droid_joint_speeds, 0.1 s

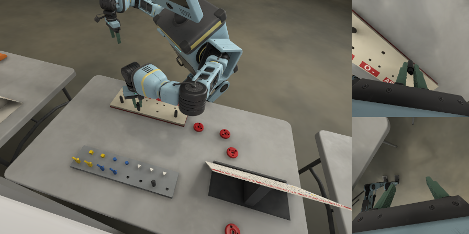R joints 133 80 -86 123 -81 101 -146, 400 -391 181, 0 0 -100, 16 -99 0, 80. L joints 135 41 -104 114 -84 82 -33, 469 168 108, 0 1 -100, 97 -26 0, 16. Torso joints 317. Base. Camera 620 775 788, -33 -52 -79, -88 48 6

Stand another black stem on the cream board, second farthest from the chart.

[0.00, -0.01, 0.00, 0.00, 0.00, 0.00, 0.01, 0.27, -0.16, -0.43, 0.02, 0.04, -0.14, -0.11, 0.49, 1.00, 0.001, 0.000, 0.000, 0.00]
